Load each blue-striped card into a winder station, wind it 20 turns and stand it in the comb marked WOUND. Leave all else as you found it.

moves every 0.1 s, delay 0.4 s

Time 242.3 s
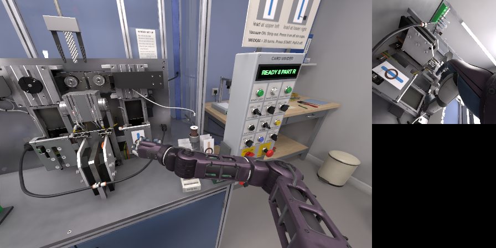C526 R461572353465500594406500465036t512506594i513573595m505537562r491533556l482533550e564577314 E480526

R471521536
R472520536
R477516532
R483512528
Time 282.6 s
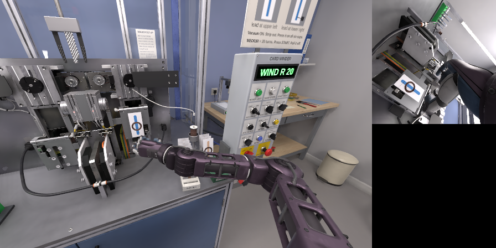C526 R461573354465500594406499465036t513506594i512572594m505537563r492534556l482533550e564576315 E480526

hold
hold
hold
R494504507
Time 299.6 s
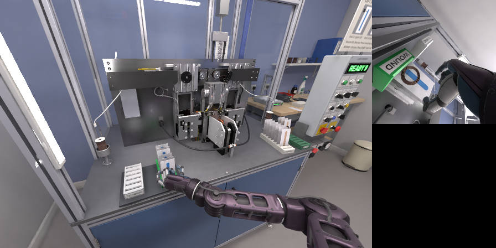C526 R482598344466495594406500466041t513503598i513577599m505537565r491533556l482533550e584594296 E480526

Rt499498500i501501500m500520501r500532505l496542505
Rm500510500r500517498l499522495
Rm500506500l500510495
R500496496t500511501i500488501m500488500r500490499l500491503
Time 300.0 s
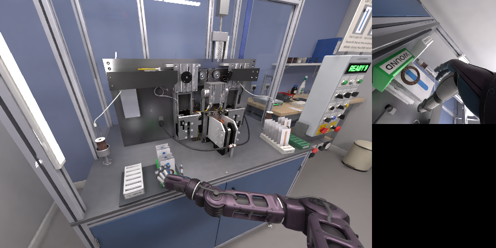C526 R482598344466495594406500466080t514491604i517588605m503580606r489573604l477563592e584594296 E480526

R503488489t500516501i500488501m500489500r500488500l500493503
R502476483t500514501i500488500m500489500r500489500
R496464483499500500500t500511500i500490500m500488500r500488500l501489501
R488455486t500512500i500489500m500488500r500488500l501484501e494471518
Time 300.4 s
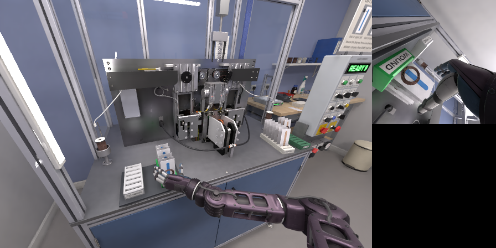C526 R482598344466495594406500466081t513492604i517585605m503586606r489586602l476584588e584594296 E480526

R481450491498500499500t500512500i500489500m500488500r500488500l500486501
R478447493t500507500i500492500m500492500r500495500l500498500
R477446494t500509498i500495499m500496499r500495500l500499500
R477447493499500500500t500501500i500496500m500496500r500496500l500498500
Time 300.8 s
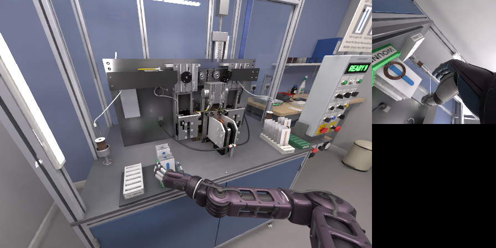C526 R481585338466496594406500466047t513510605i517569606m503569606r489569602l477568592e584586300 E480526

R478447494498500500500t500503500i500497500m500498500
R480453494t502518495i500489497m500494498
R484464495t500506499i500497499m500498499
R490477496499500500500t500497501i500502501m500500501
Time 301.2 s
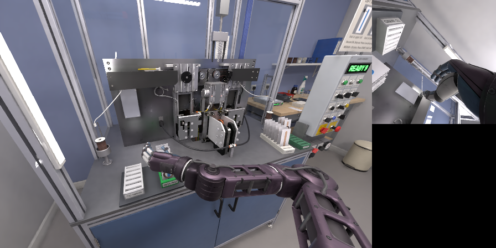C526 R473564336466498594406500466028t513520604i517561605m503561605r489561602l477563592e574573310 E480526

R495488498m500502501
hold
hold
hold
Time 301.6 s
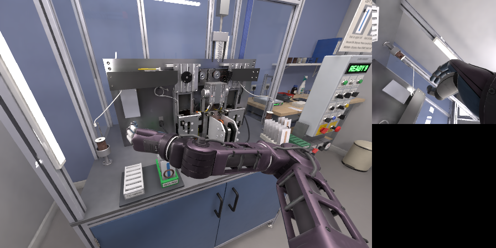C526 R467550334466500594406500466018t513527603i517556604m503558605r489560602l477561592e566563315 E480526

hold
B500497500
B500493500
R501500499 B499489500
B499486500
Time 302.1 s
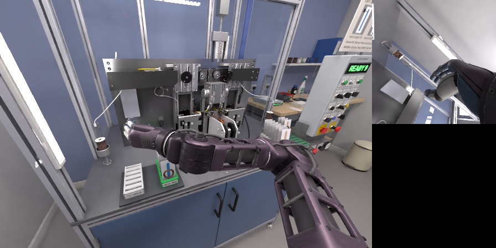C526 R466549334466500594406500466025t513521605i517559606m503559605r489559602l477561592e566562315 E480526

B499483500
B499479500
B499476500
B498472499
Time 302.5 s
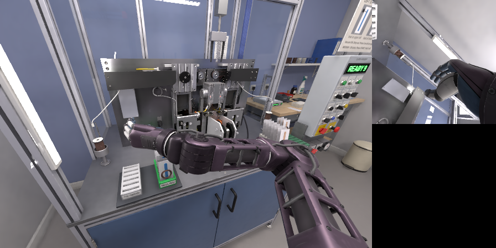C526 R467549334466500594406500466025t513521605i517559606m503559605r489559602l477561592e566562315 E480526

B498469499
B498466500
B498463500
B498460500
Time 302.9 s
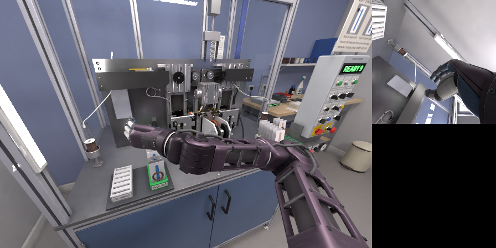C526 R467549334466500594406500466025t513521605i517559606m503559605r489559602l477561592e566562315 E480526

B498457499
B497454499
B497452500
B497450500
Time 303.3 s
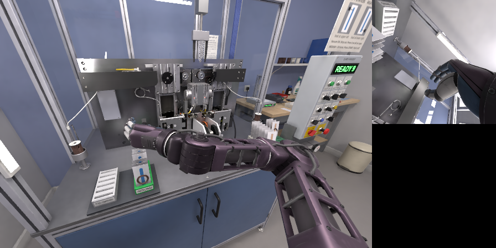C526 R467549334466500594406500466025t513521605i517559606m503559605r489559602l477561592e564562314 E480526

B497447499
B497444499
B497444500
B497442500
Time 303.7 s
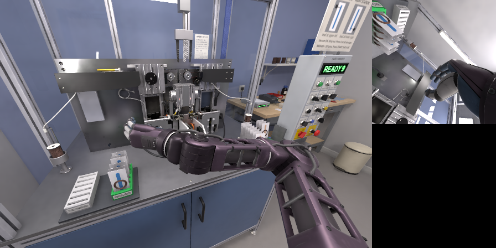C526 R467549334466500594406500466025t513521605i517559606m503559605r489559602l477561592e566562315 E480526

B496439499
B496438499
B496437500
B497435500
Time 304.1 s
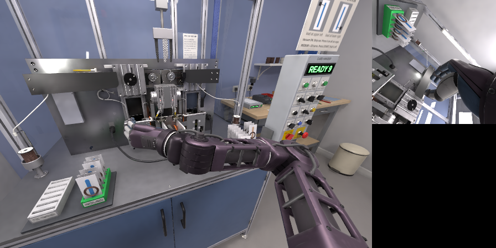C526 R467549334466500594406500466025t513521605i517559606m503559605r489559602l477561592e566562315 E480526

B497434499
B496434499
B496434500
B496433500
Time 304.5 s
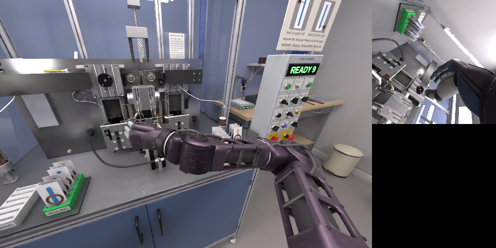C526 R467549334466500594406500466025t513521605i517559606m503559605r489559602l477561592e566562315 E480526

B496431499
B496433499
B496433499
B496434499
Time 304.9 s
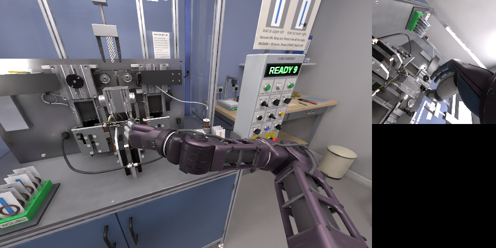C526 R467549334466500594406500466025t513521605i517559606m503559605r489559602l477561592e566562315 E480526

B496434500
B496434500
B497435499
B497437499
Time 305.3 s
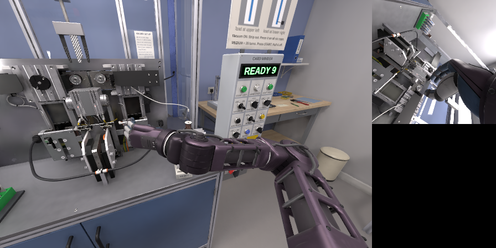C526 R466549334466500594406500466025t513521605i517559606m503559605r489559602l477561592e565562315 E480526

B496437500
B496440500
B497441499
B497443499
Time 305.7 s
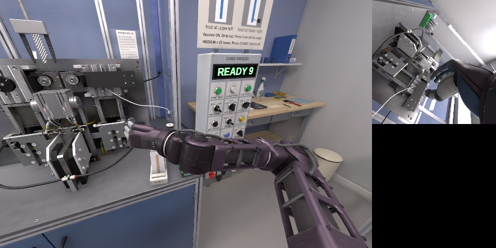C526 R467549334466500594406500466025t513521605i517559606m503559605r489559602l477561592e566562315 E480526

B497444499
B497448500
B497449500
B497452500
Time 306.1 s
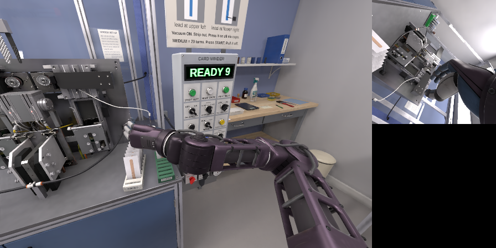C526 R466549334466500594406500466025t513521605i517559606m503559605r489559602l477561592e562562314 E480526

B497455499
B497457499
B498460500
B498463500
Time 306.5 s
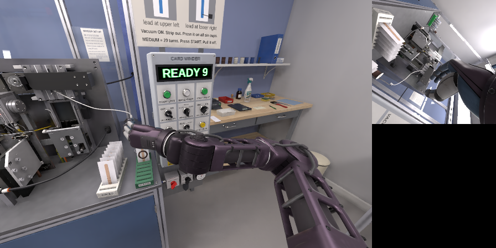C526 R466549334466500594406500466025t513521605i517559606m503559605r489559602l477561592e565562315 E480526

B498467500
B498469500
B499473499
B499476499
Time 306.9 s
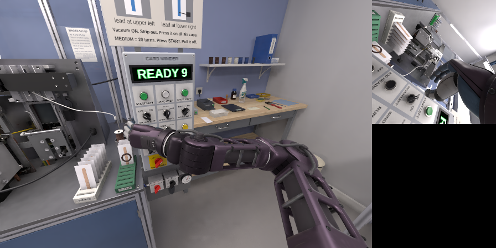C526 R466549334466500594406500466025t513521605i517559606m503559605r489559602l477561592e565562315 E480526

B499479500
B499483500
B499486500
B499490500
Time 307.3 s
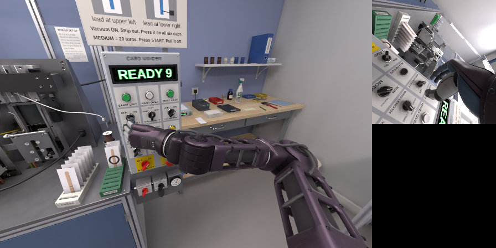C526 R466549334466500594406500466025t513521605i517559606m503559605r489559602l477561592e565562315 E480526

B500493500
hold
hold
hold
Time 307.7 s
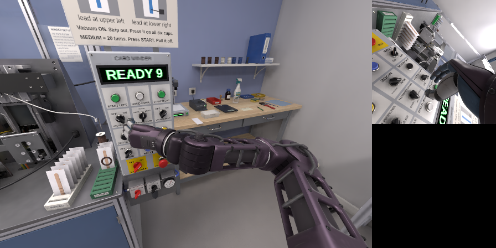C526 R466549334466500594406500466025t513521605i517559606m503559605r489559602l477561592e565562315 E480526

hold
hold
R498500505499500502500
R496500512498499505500
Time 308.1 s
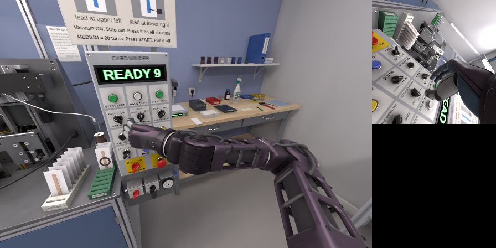C526 R466549334466500594406500466025t513521605i517559606m503559605r489559602l477561592e566562315 E480526

R494499518498499507500
R494499521498499508500
R494499518498499507500
R495500514498499505500
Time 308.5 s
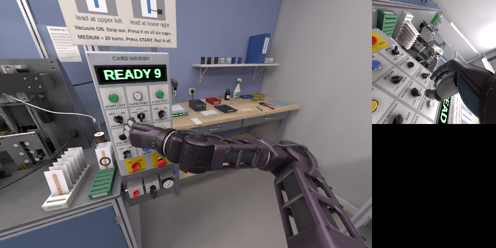C526 R466549337466500594406496466025t513521605i517559606m503559605r489559602l477561592e566563315 E480526

R497500507499500503500
hold
hold
hold
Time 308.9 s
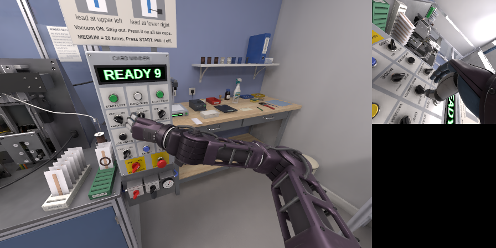C526 R464549344465500594407487465025t513521605i517559606m503559605r489559602l477561592e565568315 E480526

hold
hold
R499499498
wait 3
R496499505
R493499512500499501500
R492499516
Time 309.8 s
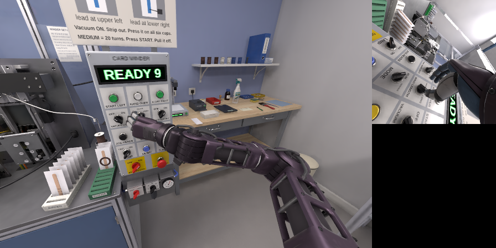C526 R464548345465500594407485465025t513521605i517559606m503559605r489559602l477561592e564568315 E480526

R493500516
R494500514
R494500511
R496499506
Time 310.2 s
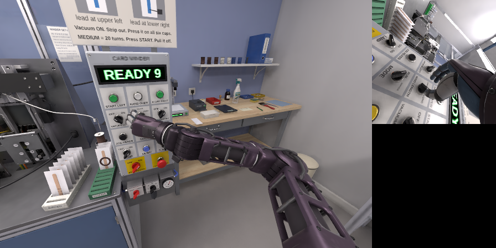C526 R462548349464500593408485465025t513521605i517559606m503559605r489559602l477561592e563569316 E480526

hold
hold
hold
hold
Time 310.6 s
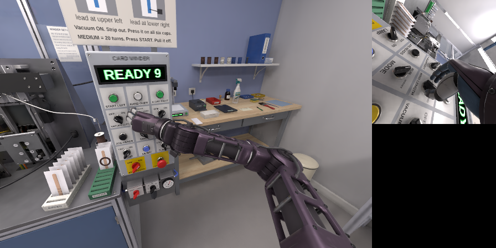C526 R460548354464500593408484464025t513521605i517559606m503559605r489559602l477561592e561568317 E480526

R499500499t500506500i500494500m500495500r500495500l500495500
hold
Rt500506500i500493500m500495500r500494500l500495500
Rt500505500i500493500m500495500r500494500l500494500
Rt500505500i500493500m500495500r500494500l500494500
Rt500505500i500493499m500495500r500494500l500494500
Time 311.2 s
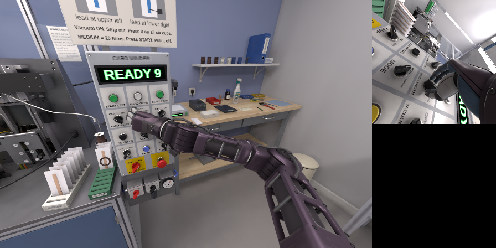C526 R460548354464500593408484464020t513523605i517556606m503557605r489557602l477558592e561568317 E480526

Rt500502500i500493499m500495500r500494500l501494500
Rt500500499i500498499m500495500r500494500l501494500
Rm500495500r500495500
Rt500503499i500497499m500499500r500496500l500496500
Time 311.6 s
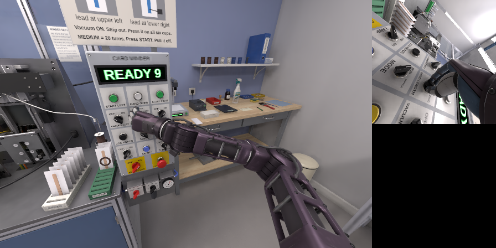C526 R460548354464500593408484464007t513529605i518548606m503550605r489549602l476550592e561568317 E480526

Rt500510498i500493498m500499499r500496500l500496500
Rt501517495i499490497m500498498
R500499499499500501500t502520492i499488495m500495497
R499499499496500510500i499487495
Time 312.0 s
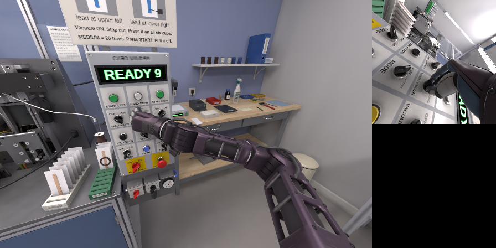C526 R460548354464500593408484464006t513528605i518547606m503546606r489542603l477544592e561568317 E480526

R498499498493500520500t502518493m501494497
R498500498490500528500
R499499498488500533500
R499499498487500535500
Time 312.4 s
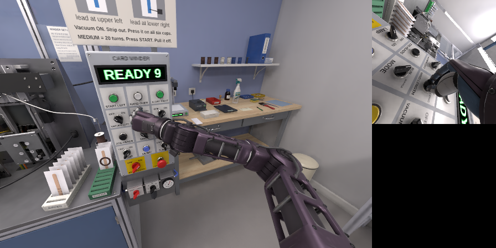C526 R460548354464500593409479465003t513531604i519546606m503547605r489540603l477541592e560571317 E480526

R499499499487500535500i498491496m500492496
R500500499488501532500t505520492e458555477
R500500499491501525500
R500500499495501515500
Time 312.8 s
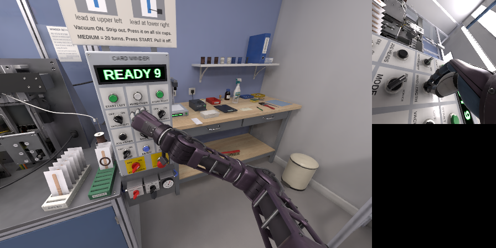C526 R460548354464500593426439471003t511530605i519544605m504548606r489540603l477541592e551594313 E480526

Rt506519493i498490496
hold
hold
Rt502510497i500493498m500496499
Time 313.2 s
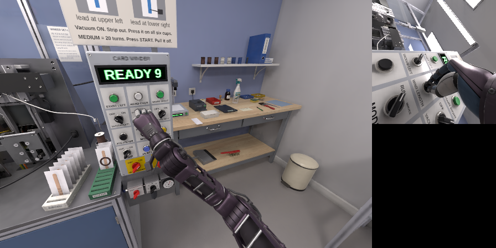C526 R460548354464500593452414482003t511531604i519545606m503548605r489540603l477541592e538610306 E480526

Rt500501500i501499500m500499500
Rt499498500i501501500m500502500r500502500l500502500
Rt500496500i500504500m500504500r500505500l499504500
Rt500492499i500513499m500510499r500513500l500510500
Rt500490499i499514498m500510499r500515500l499517500
Rt500493500i500509499m500506500l500515500
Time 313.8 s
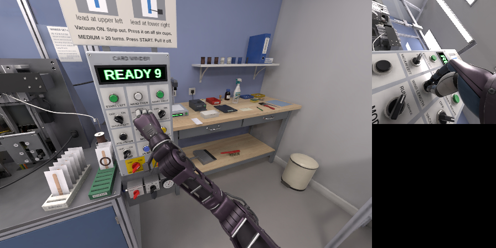C526 R460548354464500593453414482005t512530605i518547607m503548606r489540603l477541592e537611306 E480526

Ri500502500r500508500
Rt501500500
hold
R500499494
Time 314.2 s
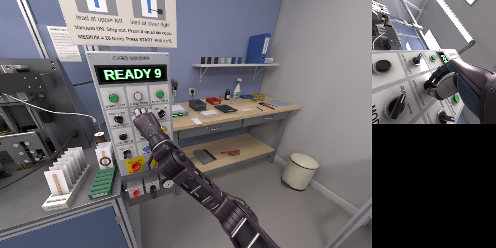C526 R460548354464500593453414482024t512521604i518559605m503558605r489553602l476555592e537611305 E480526

R504499486
R507500479
R508500477
R506500481
